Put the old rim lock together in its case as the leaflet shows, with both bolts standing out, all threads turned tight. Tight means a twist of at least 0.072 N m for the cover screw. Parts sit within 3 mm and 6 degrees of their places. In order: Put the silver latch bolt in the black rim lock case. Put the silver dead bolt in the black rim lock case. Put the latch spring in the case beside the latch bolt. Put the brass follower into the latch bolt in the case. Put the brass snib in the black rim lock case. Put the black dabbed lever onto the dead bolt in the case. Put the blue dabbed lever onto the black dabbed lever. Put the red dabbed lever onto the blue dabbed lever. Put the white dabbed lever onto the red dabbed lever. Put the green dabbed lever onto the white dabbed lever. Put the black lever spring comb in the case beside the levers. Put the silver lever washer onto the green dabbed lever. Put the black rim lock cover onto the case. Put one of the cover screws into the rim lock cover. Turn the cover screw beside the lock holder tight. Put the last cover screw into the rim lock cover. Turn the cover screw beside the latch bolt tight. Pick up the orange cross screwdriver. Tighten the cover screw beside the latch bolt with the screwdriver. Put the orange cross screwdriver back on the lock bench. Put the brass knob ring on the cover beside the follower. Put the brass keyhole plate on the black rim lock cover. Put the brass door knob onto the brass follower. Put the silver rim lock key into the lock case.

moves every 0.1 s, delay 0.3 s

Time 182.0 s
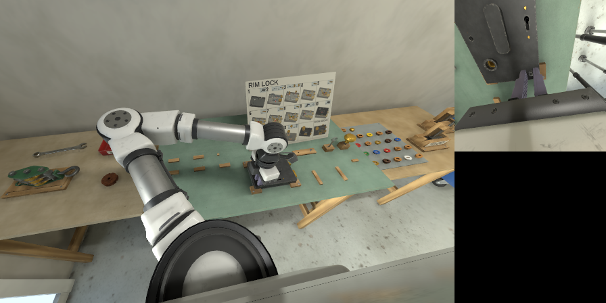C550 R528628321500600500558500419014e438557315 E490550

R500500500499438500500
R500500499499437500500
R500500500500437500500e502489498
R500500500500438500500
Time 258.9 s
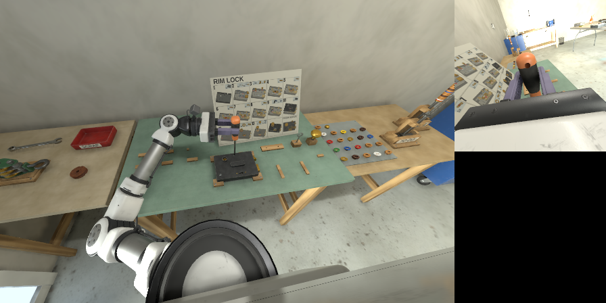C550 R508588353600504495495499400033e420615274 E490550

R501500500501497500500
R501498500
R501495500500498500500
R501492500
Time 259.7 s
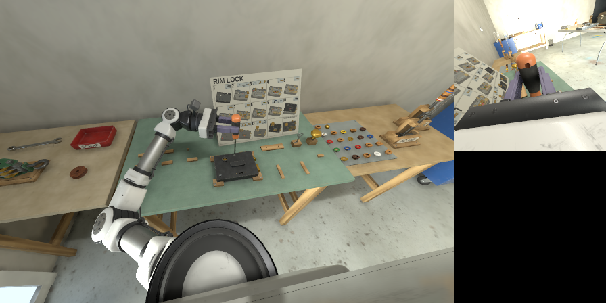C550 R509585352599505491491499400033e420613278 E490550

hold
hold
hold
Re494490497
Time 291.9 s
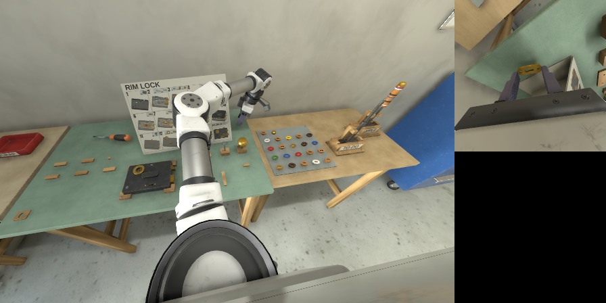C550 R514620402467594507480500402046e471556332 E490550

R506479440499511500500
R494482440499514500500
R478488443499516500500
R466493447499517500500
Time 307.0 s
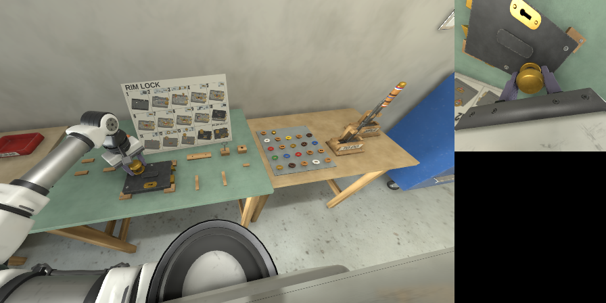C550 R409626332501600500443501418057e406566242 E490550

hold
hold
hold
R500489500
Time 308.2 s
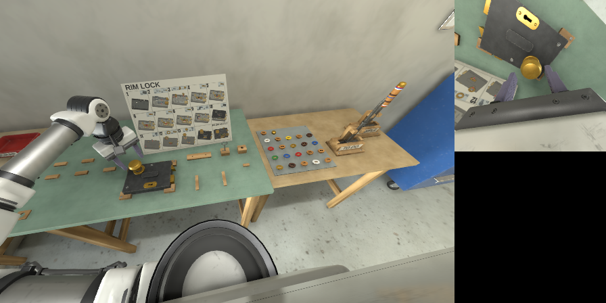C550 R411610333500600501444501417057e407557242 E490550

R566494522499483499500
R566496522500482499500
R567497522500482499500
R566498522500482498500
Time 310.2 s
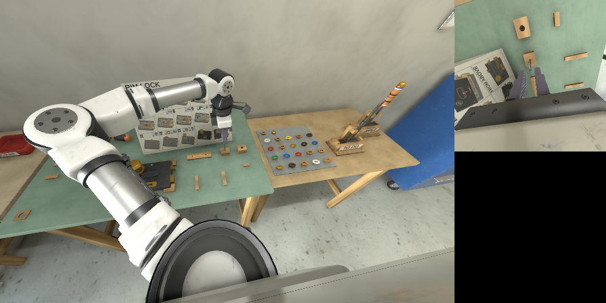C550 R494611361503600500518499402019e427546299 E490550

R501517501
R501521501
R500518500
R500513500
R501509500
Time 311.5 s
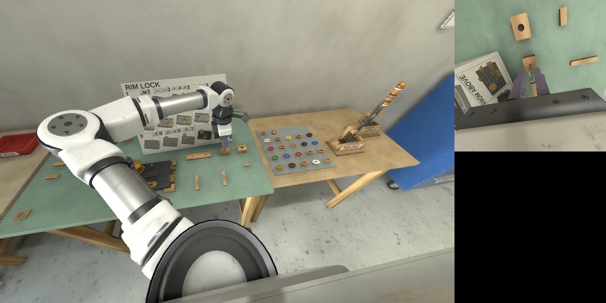C550 R494620362502600500518499402014e427550301 E490550

hold
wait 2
R500492500
R500484500
R500477500
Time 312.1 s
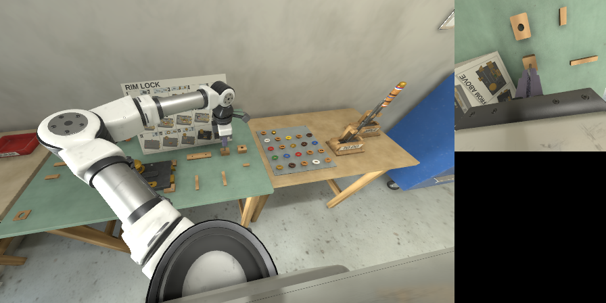C550 R494620362502600500518499402004e427550301 E490550

R498475498
R487474491
R473475482
R457481472
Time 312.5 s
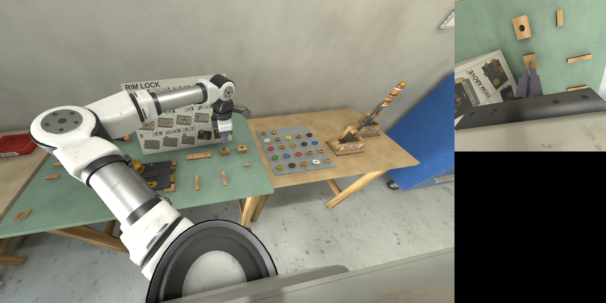C550 R494613361502600500518500402004e427547299 E490550

R447488466500500501500
R443493462
R442495462499500501500
R442496462499500501500
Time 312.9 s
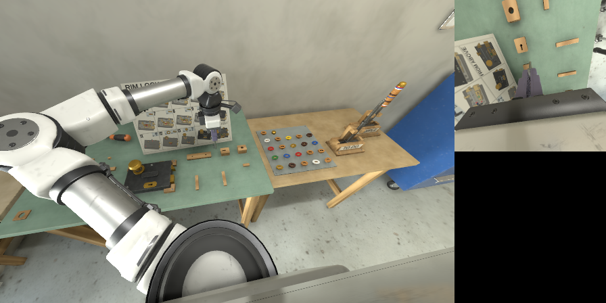C550 R479605351502600501518500402004e419544283 E490550

R442497462
R443498462499500501500
R444498463
R449501466499500502500
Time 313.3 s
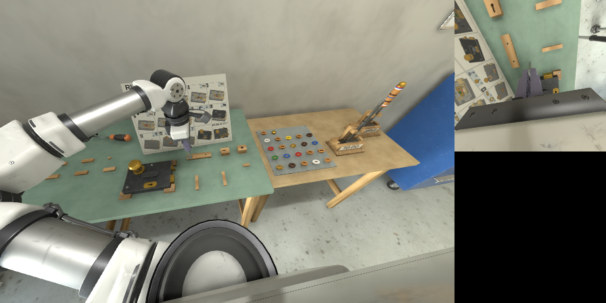C550 R453603334502600500518500402004e410546257 E490550

R455504470
R463509476
R470514480
R480519488
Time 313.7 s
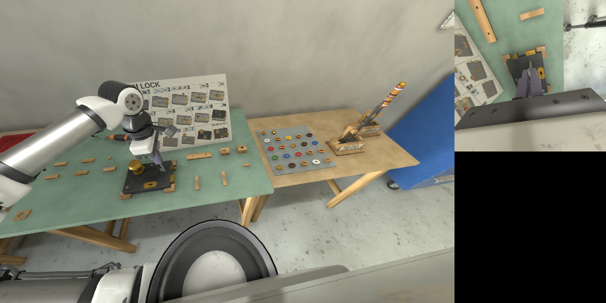C550 R436603322500600500518500402004e409550236 E490550

R491519494
R498513499
R500505500
hold
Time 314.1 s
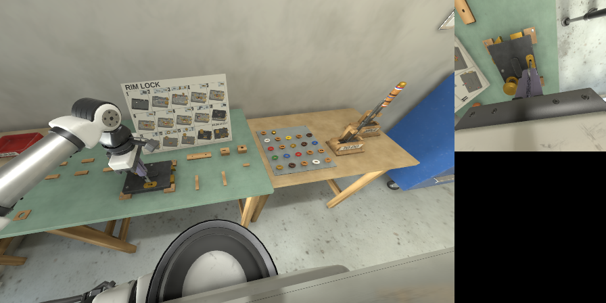C550 R427610316500600500518500402004e409555228 E490550

hold
R500503501500499501500
R500507501501498501500
R500508501
R500506500
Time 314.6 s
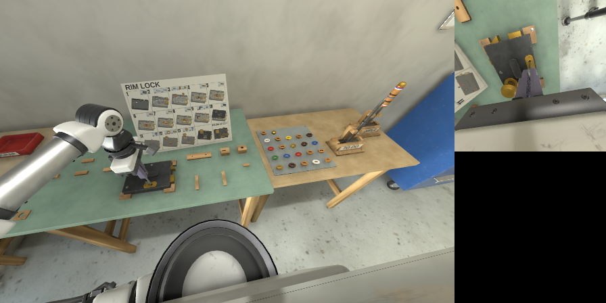C550 R427611316500600500518500402004e409556228 E490550

R500505500
R500505500
hold
hold
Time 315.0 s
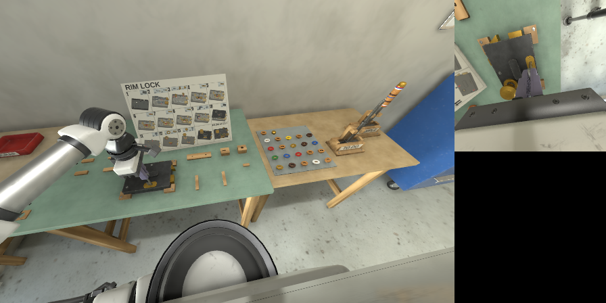C550 R427614316499600500519501402004e409557228 E490550

hold
R500505500
R500511500
R500514500
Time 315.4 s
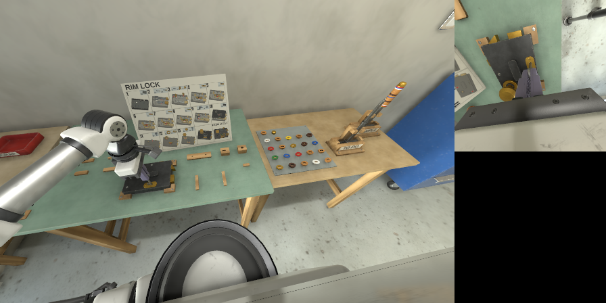C550 R427615316499600500520501402004e409557228 E490550

R500513500
R500508500
hold
hold
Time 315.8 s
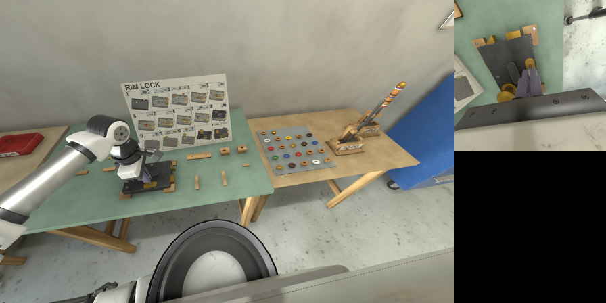C550 R427619316499600500520500402004e408559228 E490550

R500501501500500500510
R500501501500500500509
hold
hold
R500500500
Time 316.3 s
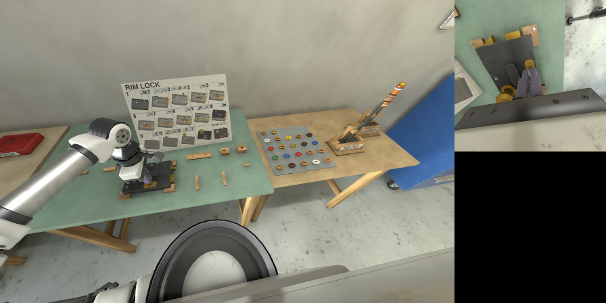C550 R427620316499600500519500402004e408560228 E490550

hold
hold
hold
hold
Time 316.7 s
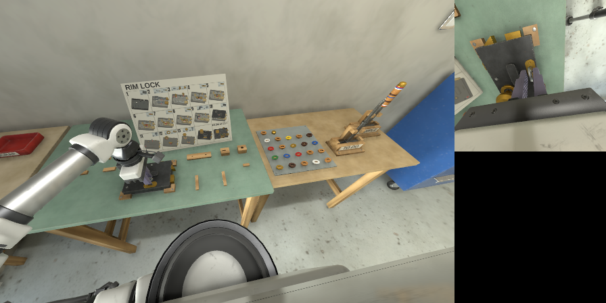C550 R427620316499600500519500402013e408560228 E490550

hold
R500490500
R500479499
R501469496
R502466492500500500537
R503466481
R505469471
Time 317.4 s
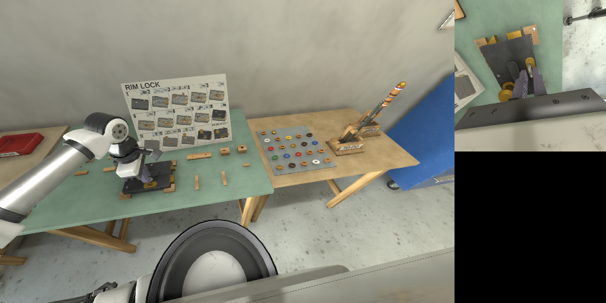C550 R428611315499600500519501402013e409556227 E490550

R506473467499500499500
R506478470
R504485477
R502490484
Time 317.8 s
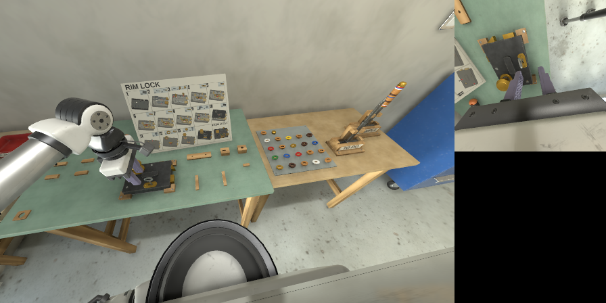C550 R429599305500600500519500402050e413551218 E490550

R501494492
R501498497
hold
hold
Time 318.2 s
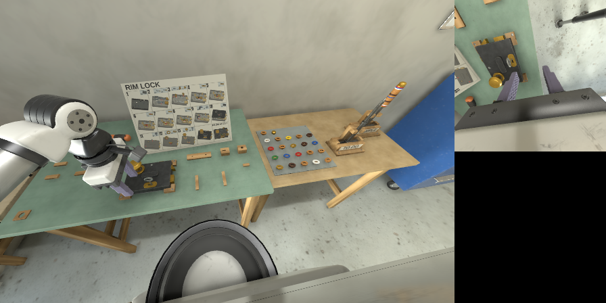C550 R430595299500600500519500402050e416551211 E490550

hold
hold
hold
hold
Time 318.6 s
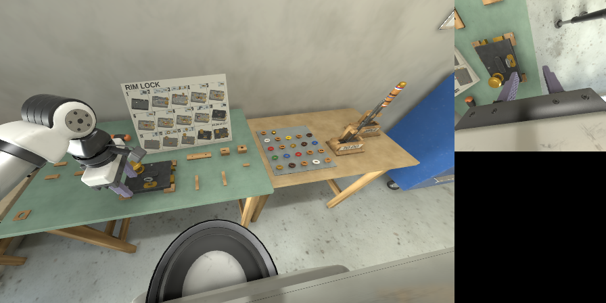C550 R431595299500600500519500402050e416550211 E490550

hold
hold
hold
hold
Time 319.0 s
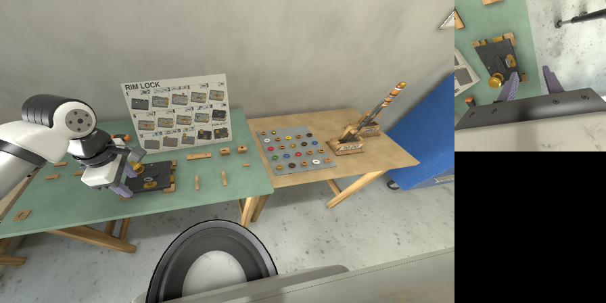C550 R431595299500600500520500402050e416550211 E490550

done
